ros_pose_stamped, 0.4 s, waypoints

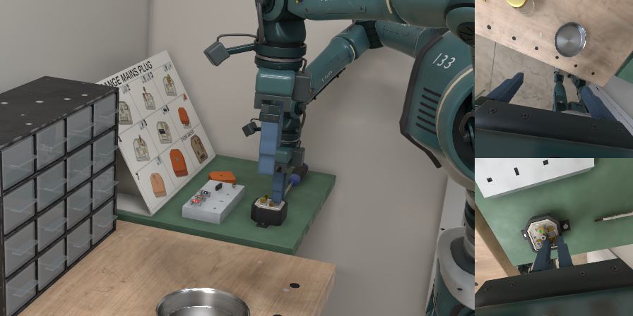R 370 -296 51, 0 0 -100, -18 -98 0, 14. L 364 262 341, 0 0 -100, 0 -100 0, 110. Base. Camera 304 1292 694, 10 -94 -34, -99 -13 7
right_pose: {position: {x: 0.3704, y: -0.2957, z: 0.0506}, orientation: {x: 0.996, y: -0.092, z: 0.002, w: 0.000}}
right_gripper: {position: 0.0140}
left_pose: {position: {x: 0.3641, y: 0.2617, z: 0.3412}, orientation: {x: 1.000, y: 0.001, z: 0.000, w: 0.000}}
left_gripper: {position: 0.1100}
base: {forward: 0.0000, left: 0.0000, turn_left: 0.000}

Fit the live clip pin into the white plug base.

right_pose: {position: {x: 0.3709, y: -0.2956, z: 0.0570}, orientation: {x: 0.996, y: -0.094, z: 0.002, w: 0.000}}
right_gripper: {position: 0.0139}
left_pose: {position: {x: 0.3643, y: 0.2617, z: 0.3412}, orientation: {x: 1.000, y: 0.001, z: 0.000, w: 0.000}}
base: {forward: -0.0002, left: -0.0001, turn_left: 0.000}
